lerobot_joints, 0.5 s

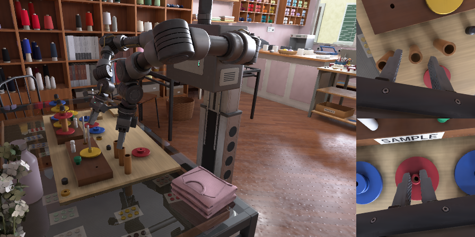R joints 81 63 -121 117 -30 -39 -57, 474 -384 35, 47 2 -88, 6 -100 0, 16. L joints 97 12 -118 105 -56 -10 -33, 507 74 113, 17 -11 -98, -55 -84 0, 47. Torso joints 757. Base. Camera 855 878 548, -57 -74 -36, -80 60 4
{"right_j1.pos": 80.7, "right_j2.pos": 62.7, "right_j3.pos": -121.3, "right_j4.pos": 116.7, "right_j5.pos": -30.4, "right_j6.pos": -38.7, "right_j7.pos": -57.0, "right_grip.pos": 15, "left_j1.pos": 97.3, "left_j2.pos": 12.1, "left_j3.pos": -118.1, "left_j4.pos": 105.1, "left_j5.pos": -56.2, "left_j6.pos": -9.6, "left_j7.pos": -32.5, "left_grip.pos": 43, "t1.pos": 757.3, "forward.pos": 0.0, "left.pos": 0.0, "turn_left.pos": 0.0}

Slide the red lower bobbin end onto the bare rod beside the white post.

{"right_j1.pos": 87.4, "right_j2.pos": 58.2, "right_j3.pos": -118.8, "right_j4.pos": 121.3, "right_j5.pos": -44.2, "right_j6.pos": -38.9, "right_j7.pos": -43.0, "right_grip.pos": 0, "left_j1.pos": 97.3, "left_j2.pos": 12.2, "left_j3.pos": -118.1, "left_j4.pos": 105.0, "left_j5.pos": -56.1, "left_j6.pos": -9.5, "left_j7.pos": -32.7, "left_grip.pos": 43, "t1.pos": 757.4, "forward.pos": 0.0, "left.pos": 0.0, "turn_left.pos": 0.0}
